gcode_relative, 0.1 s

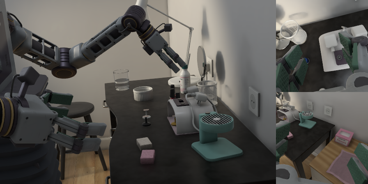R 360 -462 294, 77 55 -33, 49 -84 -24, 112. L 667 272 223, 62 5 -78, 7 -100 0, 72. Camera 412 -1178 547, 7 96 -28, 99 -9 -7

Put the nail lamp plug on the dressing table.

T1 G91 G1 X0.2 Y-0.5 Z-0.3
T2 G91 G1 X9.3 Y-4.8 Z-7.0 A-0.7 B2.6 C0.2 S72.0
